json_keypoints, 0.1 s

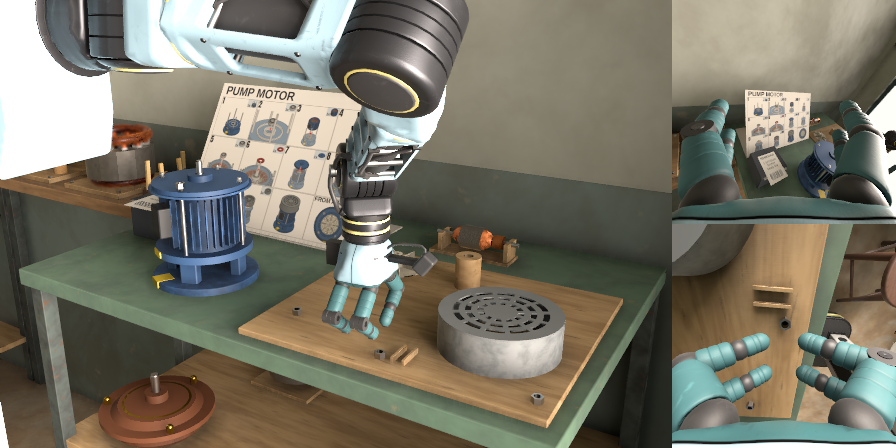R 289 -361 37, -1 0 -100, -100 -9 1, 24, tips 19 -20 109, 19 20 109, -19 20 109, -19 -20 109. L 412 365 404, 80 -60 -7, -55 -77 31, 112, tips 19 66 131, 19 -66 131, -19 -66 131, -19 66 131. Base. Camera -441 -784 472, 80 51 -32, 54 -84 -1
{"right": {"points": [290.1, -360.8, 156.6, 311.2, -359.1, 36.5, 267.5, -363.0, 36.7], "thumb": [18.6, -20.0, 109.0], "index": [18.6, 20.1, 109.0], "middle": [-18.6, 19.8, 109.0], "ring": [-18.6, -20.0, 109.0]}, "left": {"points": [316.0, 437.4, 412.6, 375.2, 314.5, 424.7, 448.1, 416.1, 383.3], "thumb": [18.6, 66.1, 131.0], "index": [18.6, -66.1, 131.0], "middle": [-18.6, -66.1, 131.0], "ring": [-18.6, 66.2, 131.0]}, "base": [0.0, 0.0, 0.000]}

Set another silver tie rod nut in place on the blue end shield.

{"right": {"points": [290.3, -361.5, 133.8, 311.3, -360.0, 13.7, 267.7, -363.6, 14.0], "thumb": [18.6, -20.5, 108.8], "index": [18.6, 20.1, 109.1], "middle": [-18.6, 20.0, 109.1], "ring": [-18.6, -19.7, 109.1]}, "left": {"points": [316.4, 437.3, 412.5, 375.5, 314.4, 424.6, 448.4, 416.0, 383.3]}, "base": [-0.1, 0.1, 0.000]}
